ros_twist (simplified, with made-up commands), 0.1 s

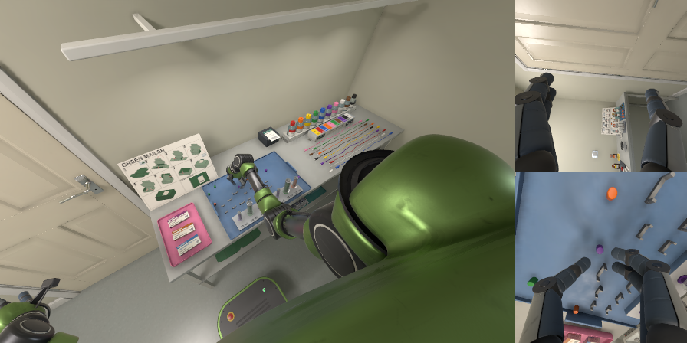R 638 -257 52, -6 -4 -100, -81 -58 7, 29, tips 0 -24 145, 12 23 147, -12 23 147. L 467 483 388, 83 56 0, 0 0 -100, 126, tips 0 75 145, 12 -74 147, -12 -74 147. Base. Head -33 52. Camera 97 -41 899, 52 -34 -78, -55 -84 0

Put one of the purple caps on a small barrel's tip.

right_twist: {linear: {x: 0.002, y: -0.004, z: -0.009}, angular: {x: 0.00, y: 0.00, z: 0.00}}
right_gripper: {position: 0.028}
right_thumb: {thumb_x: 0.000, thumb_y: 0.015, thumb_z: -0.005}
right_index: {index_x: 0.000, index_y: -0.017, index_z: -0.006}
right_middle: {middle_x: 0.000, middle_y: -0.021, middle_z: -0.003}
left_twist: {linear: {x: 0.000, y: 0.000, z: 0.000}, angular: {x: 0.00, y: 0.00, z: 0.00}}
left_gripper: {position: 0.126}
left_thumb: {thumb_x: 0.000, thumb_y: 0.000, thumb_z: 0.000}
left_index: {index_x: 0.000, index_y: 0.000, index_z: 0.000}
left_middle: {middle_x: 0.000, middle_y: 0.000, middle_z: 0.000}
cmd_vel: {linear: {x: 0.000, y: 0.000}, angular: {z: 0.00}}
head: {pan: 0.00, tilt: 0.00}
